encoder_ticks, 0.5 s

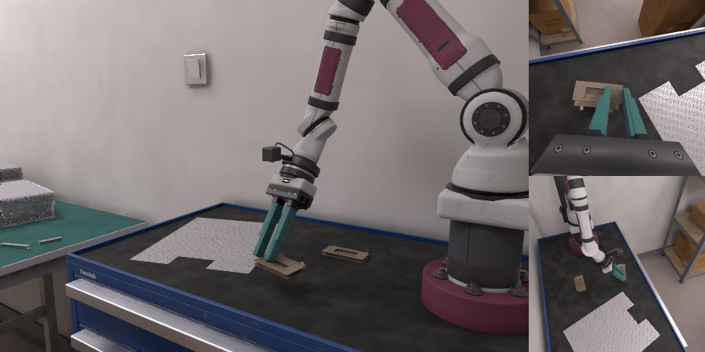R joints 92 33 132 -93 -37 -138, 117 -321 57, 52 -12 -85, -28 -96 -3, 20. Camera 713 87 331, -81 -56 -19, -57 82 -1
3091,2425,3546,987,1622,476,20

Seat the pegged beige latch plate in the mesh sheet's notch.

3026,2380,3562,1071,1747,626,10
